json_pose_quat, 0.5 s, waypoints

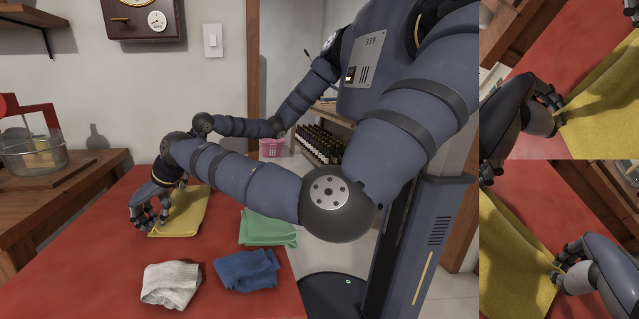R 609 -120 827, -6 -2 -100, 98 21 -6, 3, tips 16 41 123, 21 59 126, 4 59 125, -12 56 122, -28 58 109. L 619 78 825, -8 2 -100, -97 24 8, 4, tips 16 -40 122, 21 -58 125, 4 -60 125, -12 -58 121, -28 -59 110. Base. Camera 417 548 1161, -1 -94 -35, -100 2 -3
{"right": {"position": [0.609, -0.120, 0.827], "rotation": [0.018, -0.629, -0.776, 0.025], "gripper": 0.003, "thumb": [0.016, 0.041, 0.123], "index": [0.021, 0.059, 0.126], "middle": [0.004, 0.059, 0.125], "ring": [-0.012, 0.056, 0.122], "little": [-0.028, 0.058, 0.109]}, "left": {"position": [0.619, 0.078, 0.825], "rotation": [0.024, 0.614, -0.788, -0.031], "gripper": 0.004, "thumb": [0.016, -0.040, 0.122], "index": [0.021, -0.058, 0.125], "middle": [0.004, -0.060, 0.125], "ring": [-0.012, -0.058, 0.121], "little": [-0.028, -0.059, 0.110]}, "base": [0.000, 0.000, 0.000]}

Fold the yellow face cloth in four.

{"right": {"position": [0.618, -0.117, 0.827], "rotation": [0.016, -0.630, -0.776, 0.024], "gripper": 0.036, "thumb": [0.015, 0.022, 0.124], "index": [0.021, 0.071, 0.125], "middle": [0.004, 0.072, 0.125], "ring": [-0.012, 0.072, 0.121], "little": [-0.027, 0.074, 0.109]}, "left": {"position": [0.629, 0.075, 0.827], "rotation": [0.019, 0.614, -0.788, -0.028], "gripper": 0.035, "thumb": [0.015, -0.022, 0.124], "index": [0.021, -0.072, 0.125], "middle": [0.004, -0.071, 0.125], "ring": [-0.012, -0.072, 0.121], "little": [-0.027, -0.074, 0.110]}}
